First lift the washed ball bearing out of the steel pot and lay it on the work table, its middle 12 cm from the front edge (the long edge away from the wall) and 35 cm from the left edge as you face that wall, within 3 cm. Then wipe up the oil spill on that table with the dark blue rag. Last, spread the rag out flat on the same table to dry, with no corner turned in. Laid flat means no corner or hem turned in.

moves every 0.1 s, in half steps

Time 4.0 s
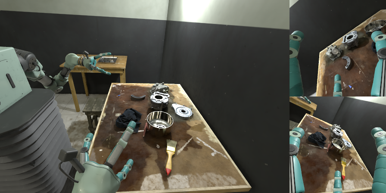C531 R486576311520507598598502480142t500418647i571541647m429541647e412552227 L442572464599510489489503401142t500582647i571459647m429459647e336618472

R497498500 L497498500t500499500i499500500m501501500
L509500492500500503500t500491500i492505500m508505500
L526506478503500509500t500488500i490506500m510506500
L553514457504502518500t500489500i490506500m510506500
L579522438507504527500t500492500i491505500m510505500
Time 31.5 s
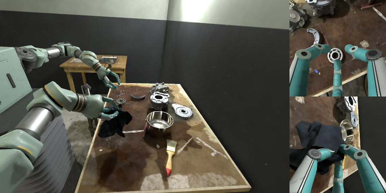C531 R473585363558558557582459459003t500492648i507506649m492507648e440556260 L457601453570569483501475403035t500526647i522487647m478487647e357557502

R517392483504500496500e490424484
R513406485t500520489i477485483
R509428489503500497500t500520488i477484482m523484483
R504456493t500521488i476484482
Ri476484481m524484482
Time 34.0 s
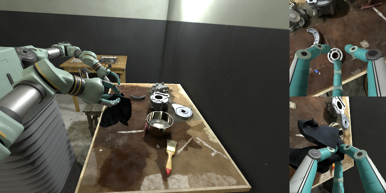C531 R476569361559556558581458458002t500492648i507506649m492507648e438543257 L457601453570569483501475403035t500526647i522487647m478487647e357557502

hold
hold
hold
hold
hold
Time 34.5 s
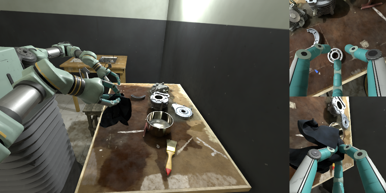C531 R476569361559556558581458458002t500492648i507506649m492507648e438543257 L457601453570569483501475403035t500526647i522487647m478487647e357557502

hold
hold
hold
hold
hold
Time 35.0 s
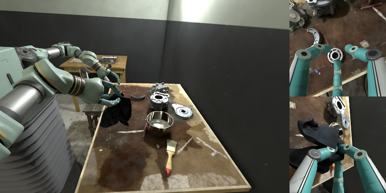C531 R476569361559556558581458458002t500492648i507506649m492507648e438543257 L457601453570569483501475403035t500526647i522487647m478487647e357557502

hold
hold
hold
hold
hold
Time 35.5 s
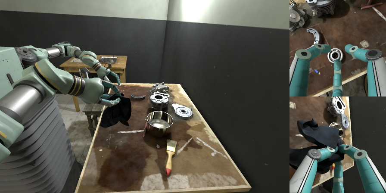C531 R476569361559556558581458458002t500492648i507506649m492507648e438543257 L457601453570569483501475403035t500526647i522487647m478487647e357557502

hold
hold
hold
hold
hold
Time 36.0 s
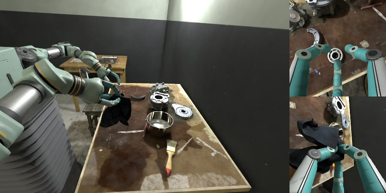C531 R476569361559556558581458458002t500492648i507506649m492507648e438543257 L457601453570569483501475403035t500526647i522487647m478487647e357557502

hold
hold
hold
hold
hold
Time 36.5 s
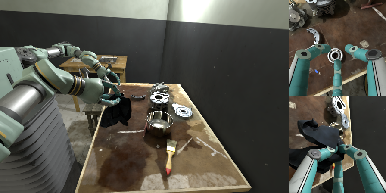C531 R476569361559556558581458458002t500492648i507506649m492507648e438543257 L457601453570569483501475403035t500526647i522487647m478487647e357557502

hold
hold
hold
hold
hold
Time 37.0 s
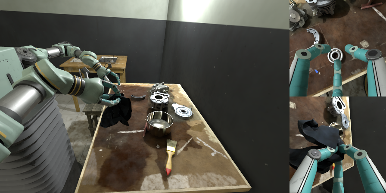C531 R476569361559556558581458458002t500492648i507506649m492507648e438543257 L457601453570569483501475403035t500526647i522487647m478487647e357557502

hold
hold
R497500497
R494518494
R490542490499500501500
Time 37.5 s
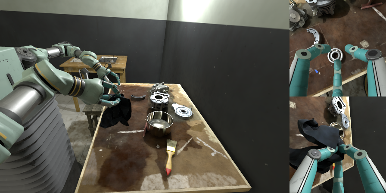C531 R476570361559556558581459458002t500492648i507506649m492507648e438544257 L457601453570569483501475403035t500526647i522487647m478487647e357557502

R485578481497500503500
R479604476496500504500
R476620476496500504500
R476622481496500504500
R479620493494500506500e493578501
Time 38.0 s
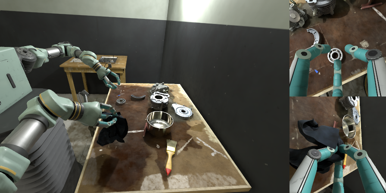C531 R472594357557560556582460459002t500492648i507506649m492507648e436559254 L457601452570569483501475403035t500526647i522487647m478487647e357557502

R482614504494500506500
R486610520494500506500
R488604531496500504500
R489598541496500504500
R491592545496500504500e508568554
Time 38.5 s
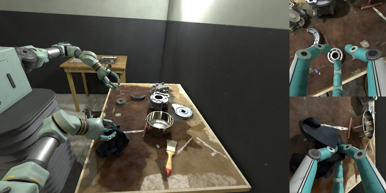C531 R469617362555564554584461461002t500492648i507506649m492507648e437575259 L457601453570569483501475403035t500526647i522487647m478487647e357557502

R491584548e508560557
R491576548497500503500
R491564548
R491554542
R494538514
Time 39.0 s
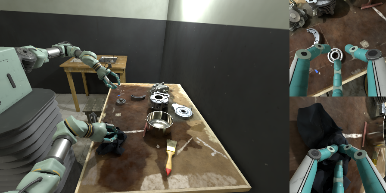C531 R468633373554566553584462462002t500492648i507506649m492507648e438587271 L457601453570569483501475403035t500526647i522487647m478487647e357557502

R496526479
R501512441e478494446
R503506419e473482426
R503502411e470476420
R501502421e470480432
